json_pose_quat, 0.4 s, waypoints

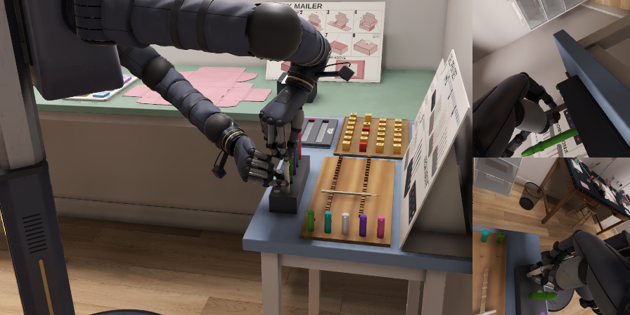R 387 -330 130, 0 0 -100, -96 -27 0, 2, tips 15 38 124, 24 56 125, 7 54 125, -10 40 61, -21 40 55. L 383 -327 68, 67 -70 -26, 72 69 0, 0, tips 15 -38 124, 16 -57 125, 6 -45 63, -10 -42 56, -22 -41 51. Base. Camera -205 -1308 615, 40 83 -39, 89 -45 -5
{"right": {"position": [0.387, -0.330, 0.130], "rotation": [0.002, 0.798, -0.602, -0.001], "gripper": 0.002, "thumb": [0.015, 0.038, 0.124], "index": [0.024, 0.056, 0.125], "middle": [0.007, 0.054, 0.125], "ring": [-0.010, 0.040, 0.061], "little": [-0.021, 0.040, 0.055]}, "left": {"position": [0.383, -0.327, 0.068], "rotation": [0.562, 0.311, 0.729, -0.237], "gripper": 0.000, "thumb": [0.015, -0.038, 0.124], "index": [0.016, -0.057, 0.125], "middle": [0.006, -0.045, 0.063], "ring": [-0.010, -0.042, 0.056], "little": [-0.022, -0.041, 0.051]}, "base": [0.000, 0.000, 0.000]}

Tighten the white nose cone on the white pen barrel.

{"right": {"position": [0.386, -0.332, 0.130], "rotation": [-0.003, 0.485, -0.874, 0.000], "gripper": 0.000, "thumb": [0.016, 0.048, 0.121], "index": [0.023, 0.050, 0.124], "middle": [0.006, 0.049, 0.123], "ring": [-0.010, 0.041, 0.057], "little": [-0.021, 0.041, 0.052]}, "left": {"position": [0.383, -0.327, 0.067], "rotation": [0.560, 0.307, 0.733, -0.234], "thumb": [0.019, -0.058, 0.115], "index": [0.020, -0.038, 0.117], "ring": [-0.010, -0.043, 0.056], "little": [-0.021, -0.040, 0.052]}, "base": [0.000, 0.000, 0.001]}
